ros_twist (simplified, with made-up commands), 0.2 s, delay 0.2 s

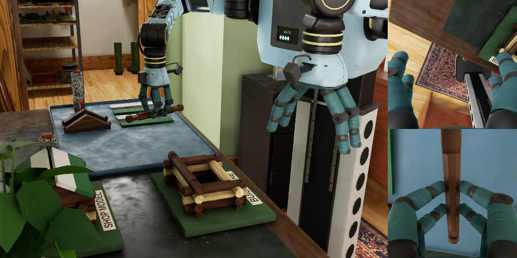R 293 -358 92, 0 0 -100, 17 99 0, 14, tips 19 -15 130, 19 15 131, -19 16 130, -19 -14 130. L 507 262 255, 0 0 -100, 0 -100 0, 112, tips 19 66 131, 19 -66 131, -19 -66 131, -19 66 131. Base. Camera 1165 617 527, -68 -64 -35, -69 72 1

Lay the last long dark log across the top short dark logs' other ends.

right_twist: {linear: {x: 0.095, y: 0.255, z: 0.023}, angular: {x: -0.01, y: -0.01, z: 0.99}}
right_gripper: {position: 0.000}
right_thumb: {thumb_x: 0.000, thumb_y: 0.000, thumb_z: 0.000}
right_index: {index_x: 0.000, index_y: 0.000, index_z: 0.000}
right_middle: {middle_x: 0.000, middle_y: 0.000, middle_z: 0.000}
right_ring: {ring_x: 0.000, ring_y: 0.000, ring_z: 0.000}
left_twist: {linear: {x: 0.000, y: 0.000, z: 0.000}, angular: {x: 0.00, y: 0.00, z: 0.00}}
left_gripper: {position: 0.112}
left_thumb: {thumb_x: 0.000, thumb_y: 0.000, thumb_z: 0.000}
left_index: {index_x: 0.000, index_y: 0.000, index_z: 0.000}
left_middle: {middle_x: 0.000, middle_y: 0.000, middle_z: 0.000}
left_ring: {ring_x: 0.000, ring_y: 0.000, ring_z: 0.000}
cmd_vel: {linear: {x: 0.000, y: 0.000}, angular: {z: 0.00}}
